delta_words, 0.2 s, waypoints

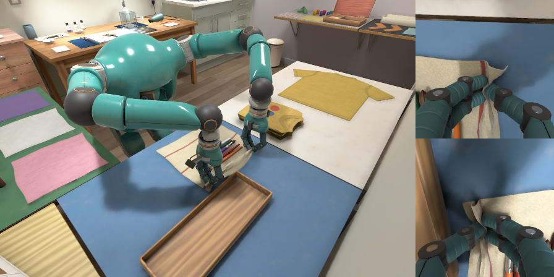R 2 559 488, 1 100 0, -71 1 70, 0, tips 0 -9 145, 12 4 147, -12 6 147. L 163 559 642, 0 100 -1, 71 0 -70, 0, tips 0 9 146, 12 -5 147, -12 -5 147. Base. Camera 576, -1 63 78, 100 1 0

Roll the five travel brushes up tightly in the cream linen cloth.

R down 6 near 2 tipaway 0t500520489i500486492m500484492 L right 2 down 8 tipaway 0 open 1t500483492i500511494m500513494 B500500500
